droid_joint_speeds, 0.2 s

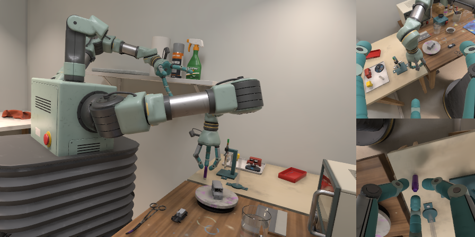R joints 112 47 -116 110 -106 90 -122, 467 -251 60, 0 0 -100, 90 -44 0, 26, tips 0 -21 146, 18 10 146, -19 11 147. L joints 145 25 -132 95 -147 -56 47, 452 -42 393, -5 -87 -49, -95 -11 29, 142, tips 0 82 147, 71 -41 147, -71 -41 147. Torso joints 246. Base. Camera -286 -778 370, 72 68 -14, 69 -71 9

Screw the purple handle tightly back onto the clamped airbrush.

[-0.01, 0.01, -0.01, -0.01, -0.01, -0.01, -0.01, 0.81, 0.000, 0.000, 0.000, 0.000, 0.000, 0.000, 0.000, 0.000, 0.000, 0.00, 0.00, 0.00, 0.00, 0.00, 0.00, 0.00, 0.00, 0.000, 0.000, 0.000, 0.000, 0.000, 0.000, 0.000, 0.000, 0.000, 0.000, 0.000, 0.000, 0.00]
